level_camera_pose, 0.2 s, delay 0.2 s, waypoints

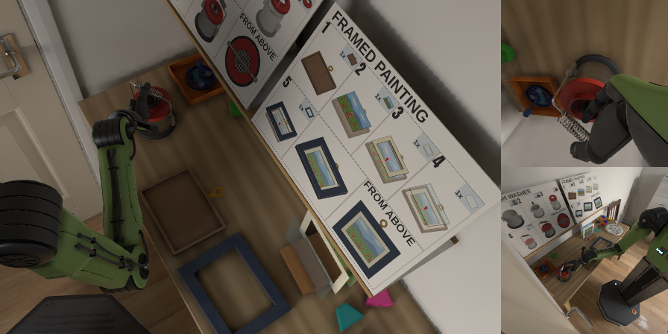R -188 1109 781, 18 3 98, -4 100 -2, 19, tips 15 24 124, 15 71 125, 7 44 72, -10 40 66. Base. Camera 1257, 5 88 46, 100 -6 0
R453777445518503598496600498019t500500500i500500500m500500500r500500500 B500500500

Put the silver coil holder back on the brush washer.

R456772435510502599509600497066t500465498i500535498m500500501
